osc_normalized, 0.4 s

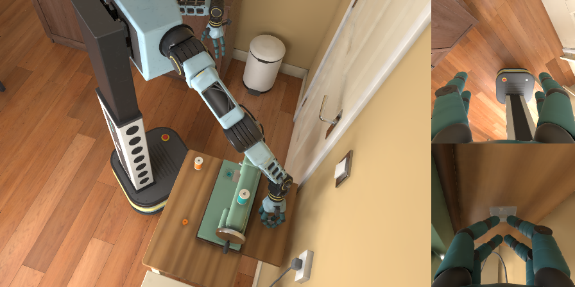R 173 -695 35, -21 -35 -91, 85 -52 1, 10, tips 18 -13 131, 19 14 131, -19 9 129, -19 -8 130. L 437 136 120, 0 0 -100, 0 -100 0, 112, tips 19 66 131, 19 -66 131, -19 -66 131, -19 66 131. Base. Camera -312 -855 1308, 33 38 -86, 83 -54 8

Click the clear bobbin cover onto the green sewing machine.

[0.352, 0.244, 0.204, 0.005, 0.001, 0.131, 1.00, 0.000, 0.000, 0.000, 0.000, 0.006, 0.006, 0.000, 0.006, 0.006, 0.000, -0.006, 0.006, 0.000, 0.000, 0.000, 0.000, 0.000, 0.000, -1.00, 0.000, 0.000, 0.000, 0.000, 0.000, 0.000, 0.000, 0.000, 0.000, 0.000, 0.000, 0.000, 0.000, 0.000, 0.000]
